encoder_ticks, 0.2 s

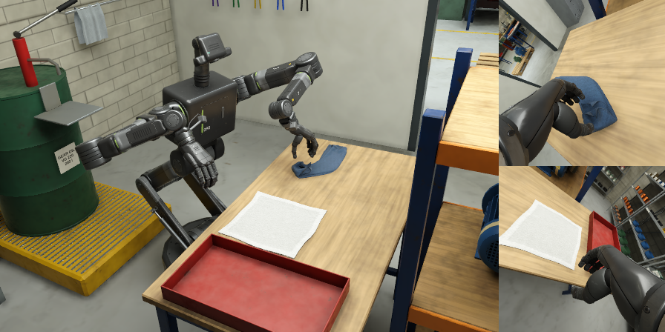R joints 108 85 -73 132 -100 83 -132, 411 -324 162, 0 0 -100, 100 0 0, 45, tips 15 17 124, 21 76 125, 4 77 125, -12 76 122, -28 79 109. L joints 124 26 -111 111 85 -98 137, 477 134 83, -5 -6 -100, -54 -84 8, 55, tips 15 -12 125, 21 -82 125, 4 -82 125, -13 -83 122, -28 -84 110. Torso joints 178. Base. Camera 1431 -1144 953, -61 62 -50, 73 68 -5
3274,3009,1215,3550,909,2990,544,45,15,17,124,21,76,125,4,77,125,-12,76,122,-28,79,109,3455,2345,788,3308,3018,932,3609,55,15,-12,125,21,-82,125,4,-82,125,-13,-83,122,-28,-84,110,178,0,0,2048

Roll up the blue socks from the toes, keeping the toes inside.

3277,3010,1218,3550,912,2992,543,45,15,17,124,21,75,125,4,77,125,-12,77,122,-27,79,109,3499,2216,728,3321,3019,877,3729,55,15,-12,125,21,-82,125,4,-82,125,-13,-83,122,-28,-84,110,176,0,0,2048
